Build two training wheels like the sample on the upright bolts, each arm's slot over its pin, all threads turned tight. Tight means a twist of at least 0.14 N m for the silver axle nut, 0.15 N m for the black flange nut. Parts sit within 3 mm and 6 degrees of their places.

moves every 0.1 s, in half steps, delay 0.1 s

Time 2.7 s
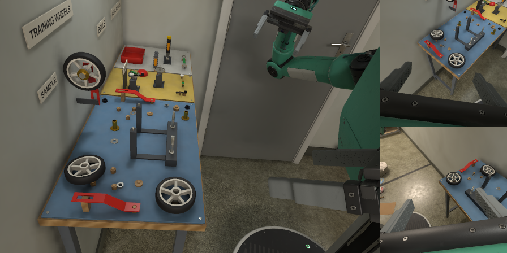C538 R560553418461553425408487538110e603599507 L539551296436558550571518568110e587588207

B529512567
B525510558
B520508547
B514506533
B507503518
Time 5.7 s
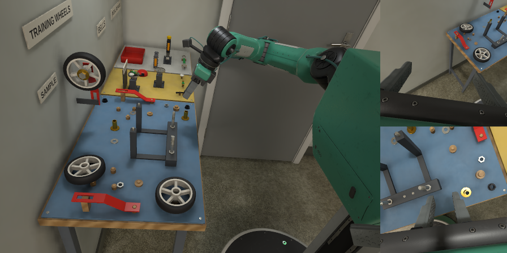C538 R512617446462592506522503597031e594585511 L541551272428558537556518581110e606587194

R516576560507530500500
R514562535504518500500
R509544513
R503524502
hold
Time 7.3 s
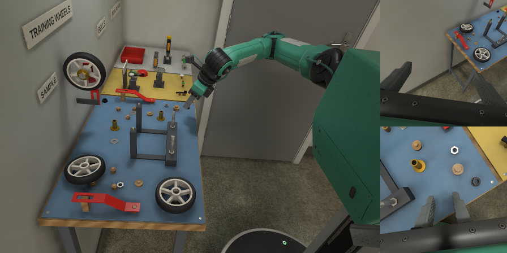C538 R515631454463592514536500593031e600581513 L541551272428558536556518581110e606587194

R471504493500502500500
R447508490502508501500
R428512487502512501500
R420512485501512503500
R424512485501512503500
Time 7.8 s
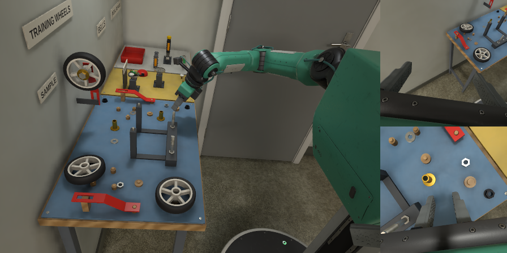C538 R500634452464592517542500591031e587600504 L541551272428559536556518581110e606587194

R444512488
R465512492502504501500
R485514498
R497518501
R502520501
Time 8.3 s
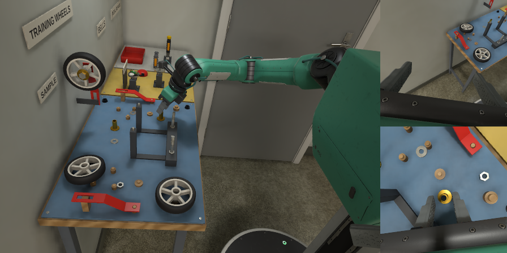C538 R491638450464591519546499589031e580606499 L541551272428558536556518581110e606587194

R502522501
R501522498
R503518499
R502510501
hold
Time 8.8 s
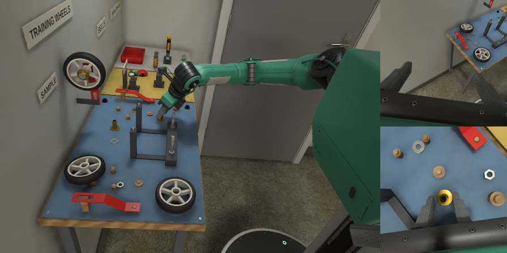C538 R491643450464591519546499589031e581608498 L541551272428558537556518581110e606587194

hold
R503498499499500502469
hold
R502498501500500500500
hold
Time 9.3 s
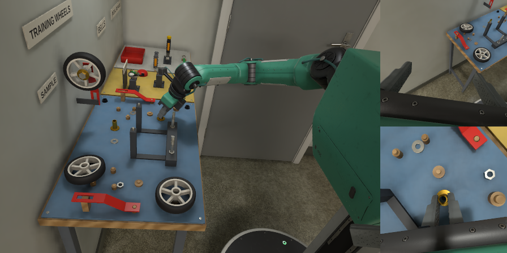C538 R491643450464591519546500589015e581608498 L541551272428558536556518581110e606587194

hold
hold
R503482499
R504462498
R506436494500498500500
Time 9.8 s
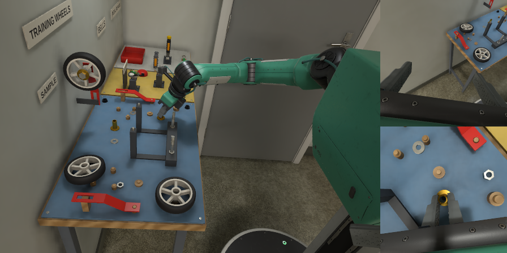C538 R491640449464591519546500589015e580607499 L541551272428558536556518581110e606587194

R511418486500494500500
R524410470500492500500
R536416454500494500500e469472500
R547428440500494500500e466454505
R554442433500494500500e465444506
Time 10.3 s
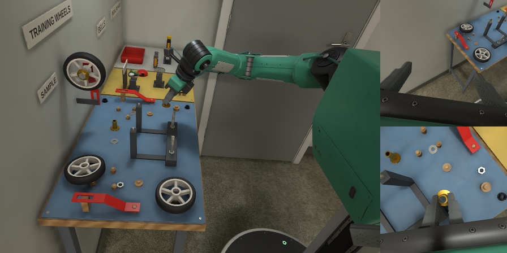C538 R498619440462591517541500591015e574599499 L541551272428558536556518581110e606587194

R557458429500494500500e462452500
R552474433498494499500e464462494
R537496453499494497500e476472497
R521514475e490478501
R507516493e500488504
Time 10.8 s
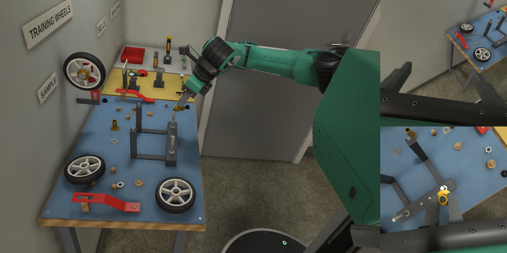C538 R508614427462591516537499593015e567590499 L541551272428558537556518581110e606587194

hold
hold
R503498499
R500500500
R490502505
R479506510
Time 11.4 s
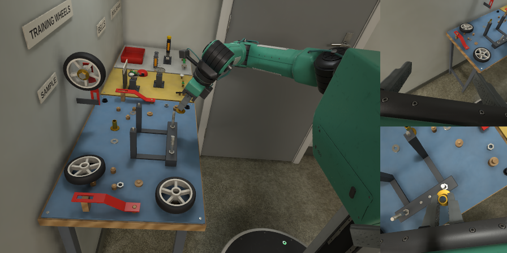C538 R507616427462591515536500593015e567589499 L541551272428558537556518581110e606588194

R475508510
R477510509
R487512506
R498514503
R502518501
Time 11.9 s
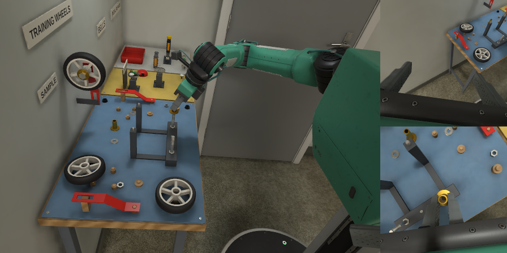C538 R503619428462591515537499593015e567590499 L541551272428558536556518581110e606587194

R503526499
R502536501499500502500
R502546501
R502550501
R502546501
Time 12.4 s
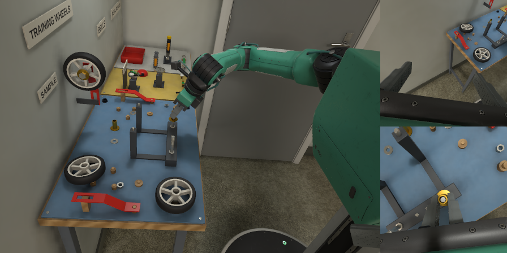C538 R503629428462591515536500593015e570593500 L541551272428558537556518581110e606588194

R500534500
R500524500
hold
R500504500
hold
hold
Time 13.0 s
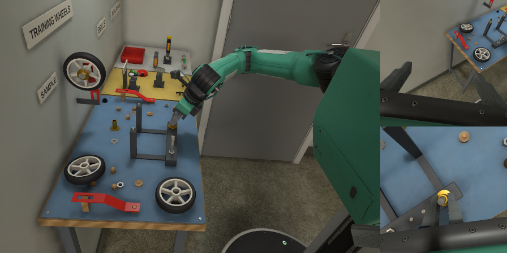C538 R503634428461591515537500593015e571595500 L541551272428558537556518581110e606588194

R500504500501498498516
hold
hold
hold
hold
hold
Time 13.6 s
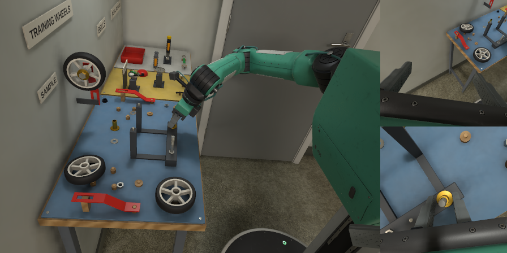C538 R502635428462591515536499593031e571595499 L541551272428558536556518581110e606587194

hold
R502482501
R503462499
R501434498
R497416493497498501500
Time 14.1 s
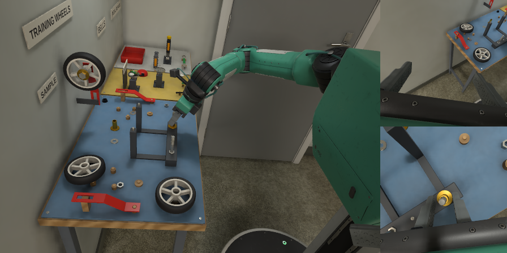C538 R503630428462591515536499593031e570593499 L541551272428558536556518581110e606587194

R482408479496496500500
R466414464497494498509
R446438447497492498500e421488450
R433466434497492498500e418478446
R426488427498494499500e420484440
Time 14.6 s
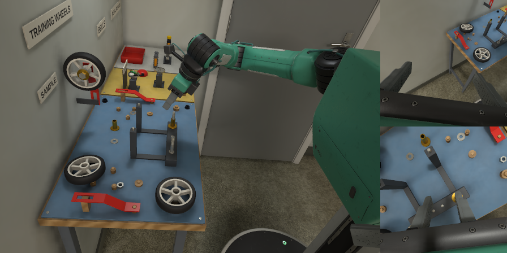C538 R494611419462592511531502595040e553589490 L541551272428558536556518581110e606587194

R426500427497494501500
R424508426497494501500
R424510426497494501500
R424508426497494501500
R426510427497494501500
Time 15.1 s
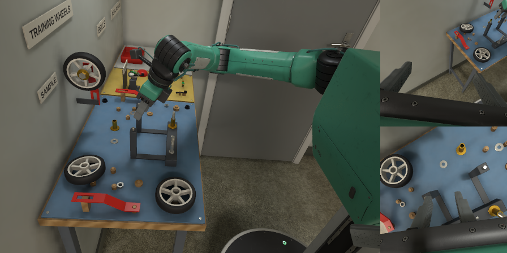C538 R473612400463593507526503596040e536589471 L541551272428558536556518581110e606587194

R425510429496496502500
R425512429496494502500
R425520429497494501500
R430530432497494501500
R441548444494494501500
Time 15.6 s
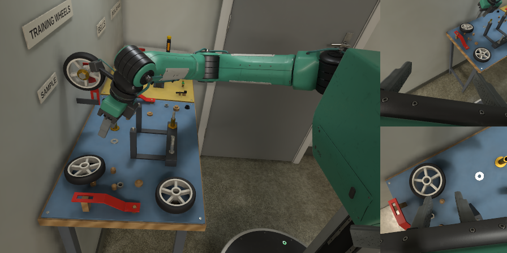C538 R454616380464593503521505598040e525589450 L541551271428558536556518581110e606587194

R456560461496494502500
R477558481497496501500
R492544495
R499522502499498502500
hold
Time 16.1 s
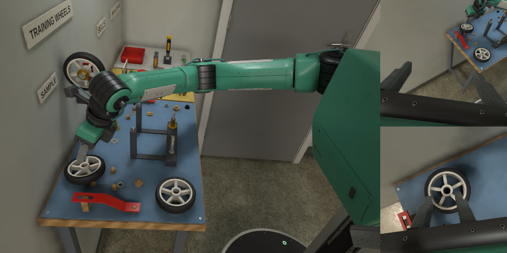C538 R446628372464593500518507598040e524593444 L541551271428558537556518581110e606587194

hold
hold
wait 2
R502500504
hold
hold
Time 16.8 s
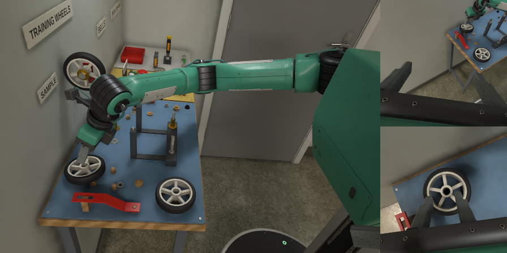C538 R446629373463593500517507598040e524593444 L541551271428558537556518581110e606587194

R503498502
hold
R501500503500500500496
R497514505498500499500
R492528505
R491542506499500497500
R492544505499500497500
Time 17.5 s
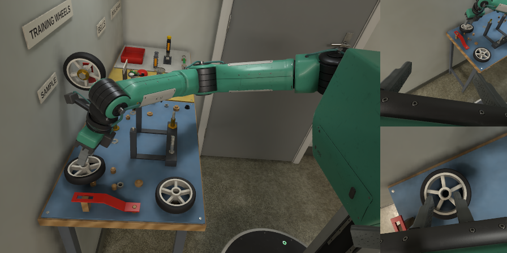C538 R444634373465593499517508598036e525595443 L541551271428558537556518581110e606587194

R495536504
R499522502
R502510501
R503502502
hold
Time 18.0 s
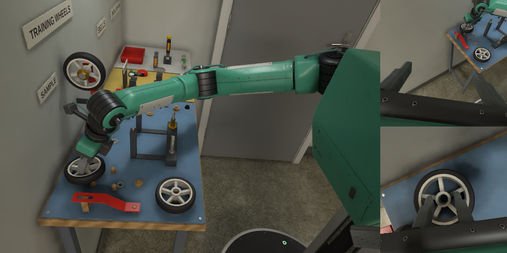C538 R443640373465594499517508598036e525598443 L541551271428558537556518581110e606587194

R501496503500500500464
hold
R502498501
hold
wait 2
R503480502
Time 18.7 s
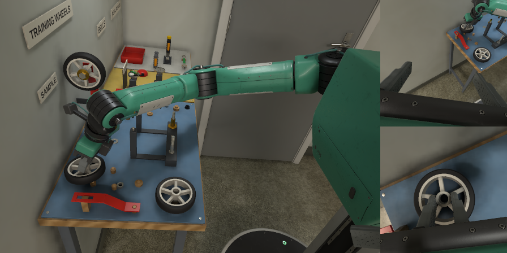C538 R443640373465594499517507598026e525598443 L541551271428558537556518581110e606587194

R503458502
R501428503
R502410504501500503500
R511396509502502504500
R523396519504502505500
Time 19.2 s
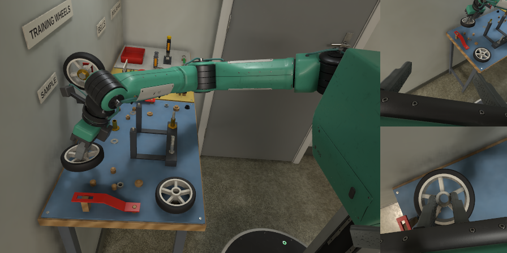C538 R444622374464593500518507598026e523590444 L541551271428558537556518581110e606588194

R540408537
R558428554503500502500
R572458569505500503500
R581480575
R584496577503500502500
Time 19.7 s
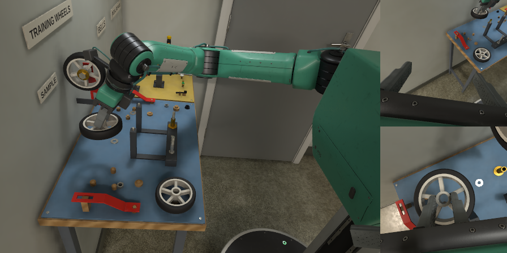C538 R459607388460592503518504598026e528585461 L541551272428558537556518581110e606587194

R584500577503502502500
R583504579503502502500
R583504579503500502500
R584504577503500502500
R584504577
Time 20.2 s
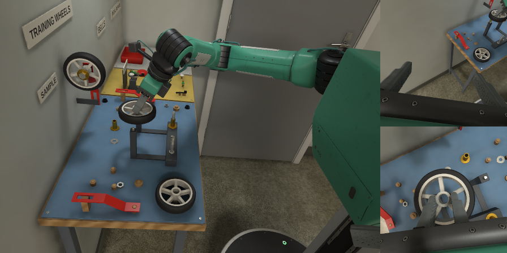C538 R480607408458590506518502598026e544586482 L541551272428558537556518581110e606588194

R584504577503502502500
R584506577503500502500
R578514571503500502500
R568522564503500502500
R548528544
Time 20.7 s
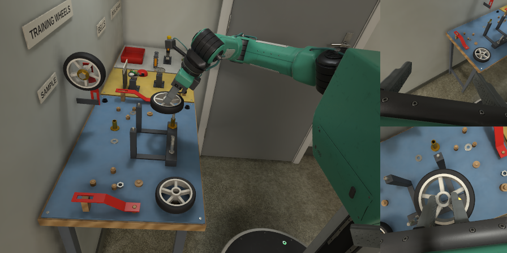C538 R499610426455589509519500598026e567583501 L541551272428558537556518581110e606588194

R526528523502502501500
R509518508
R503506502
hold
hold
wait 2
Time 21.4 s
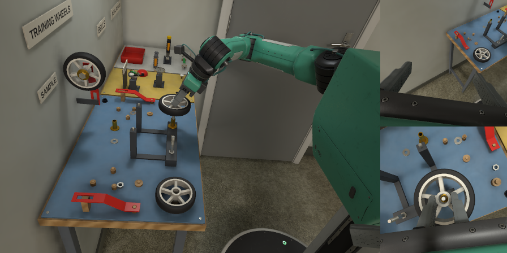C538 R503614430455589510520499598026e572583504 L541551272428558536556518581110e606587194

R501498498
hold
hold
hold
R504514498
R503532495
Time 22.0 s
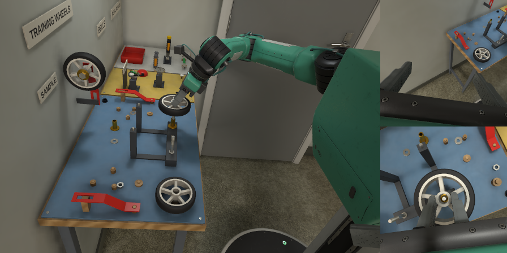C538 R503615429455589510520499598026e572583503 L541551272428558537556518581110e606587194

R502544497
R501542498
R502534501
R502526501
R502526501
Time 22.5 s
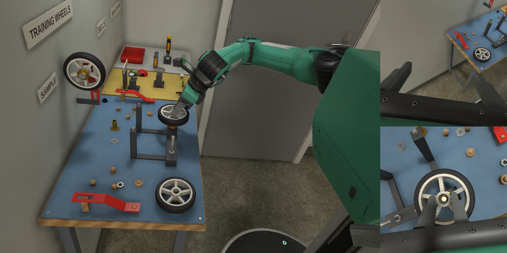C538 R503625429455589510520499598026e574587503 L541551272428558537556518581110e606587194

R502528501
R502532501
R502540501
R502532501
hold
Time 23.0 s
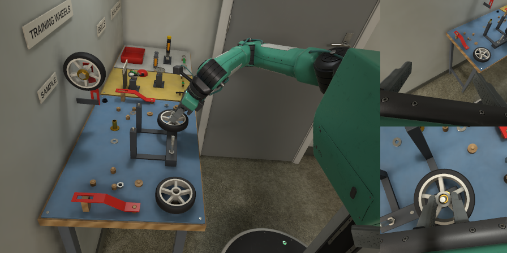C538 R503630428454588510519499598026e575589503 L541551272428558537556518581110e606588194

hold
hold
R502514501
R502520501
R502524501
R502524501
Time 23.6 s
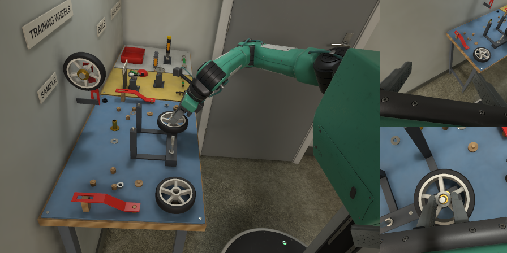C538 R503632428454588510519499598026e575589503 L541551271427558537556518581110e606587194

hold
hold
R503514502
R503508502
R503504502
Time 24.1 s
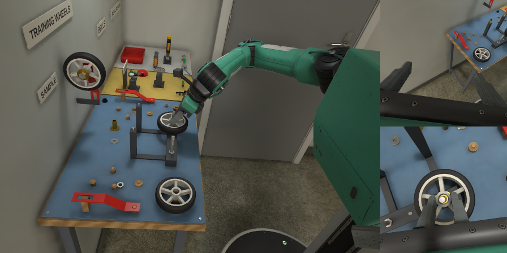C538 R503632428453588510519499598026e575590503 L541552271428558537556518581110e606588194

R502502501
hold
hold
hold
R502502501500500500510
hold
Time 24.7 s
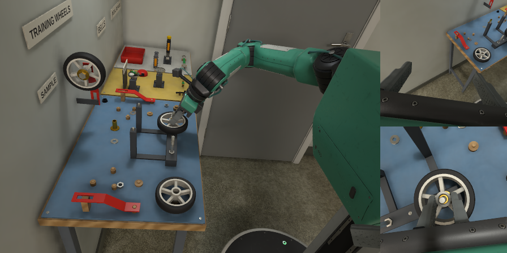C538 R503632428454588510519499598026e575590503 L541551272428558536556518581110e606587194

hold
hold
hold
hold
R501482503
R494466506498502499500
